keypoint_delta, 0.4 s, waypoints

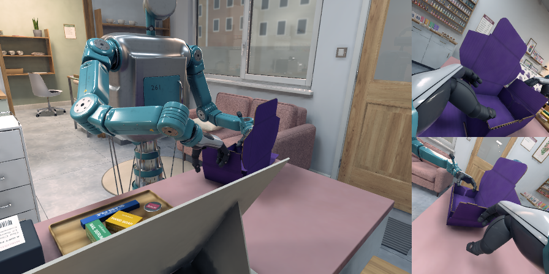R 15 326 735, 2 96 29, 90 -14 42, 57, tips 15 11 124, 21 83 125, 4 83 125. L 175 349 973, -54 24 -80, -81 11 58, 70, tips 15 -4 124, 21 -90 125, 4 -90 125. Base. Camera 1223, 1 31 95, 100 -2 0

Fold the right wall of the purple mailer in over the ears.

R523482541509503417477518476t500499500i500501500m500500500 L499506501503500497496500502t491501499i500500500m499502500 B500500500
